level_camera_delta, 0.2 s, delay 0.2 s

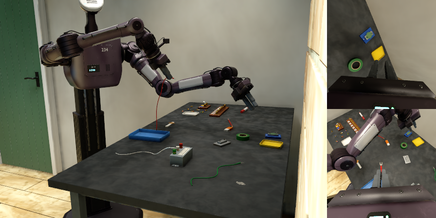R 22 151 1426, 50 81 31, 54 -1 -84, 3. L 422 301 1400, 45 72 -53, 34 -69 -64, 19. Base. Camera 462, -1 21 98, 100 3 0

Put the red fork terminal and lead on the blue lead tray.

R506504553500488501497 L532493518493522481500 B500500500
